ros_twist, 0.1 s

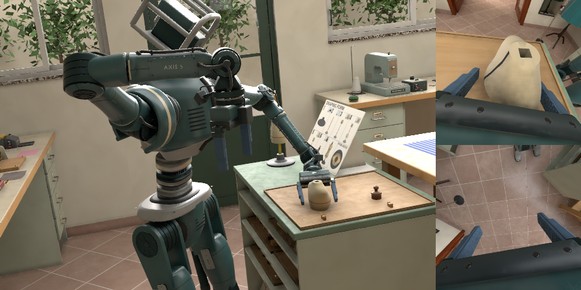R 392 -344 416, 0 0 -100, 0 100 0, 110. L 326 393 36, 37 -74 -56, -89 -45 0, 110. Base. Camera 903 -1312 714, -48 84 -24, 88 47 -11

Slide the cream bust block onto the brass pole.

right_twist: {linear: {x: 0.000, y: 0.000, z: 0.000}, angular: {x: 0.00, y: 0.00, z: 0.00}}
right_gripper: {position: 0.110}
left_twist: {linear: {x: 0.001, y: -0.003, z: -0.006}, angular: {x: 0.00, y: 0.00, z: 0.00}}
left_gripper: {position: 0.070}
cmd_vel: {linear: {x: 0.000, y: 0.000}, angular: {z: 0.00}}
